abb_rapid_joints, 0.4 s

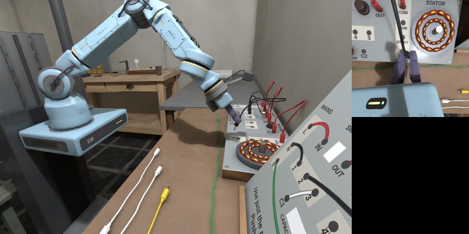R joints -30 52 -46 100 -73 -35 -85, 704 7 108, 59 1 -81, 22 -96 15, 11. Torso joints 515. Base. Camera 693 -494 304, -31 88 -35, 95 31 -7
MoveAbsJ [-30.4,52.5,-46.4,100.1,-72.7,-34.5,-85.1], vmax, fine, tool0;
g_MoveTo 10.7;
Set_torso [514.8];
Set_base [0.0,0.0,0.0];

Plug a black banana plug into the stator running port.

MoveAbsJ [-31.6,56.3,-46.5,99.8,-37.5,-36.9,-102.0], vmax, fine, tool0;
g_MoveTo 0.0;
Set_base [0.0,-0.1,0.0];
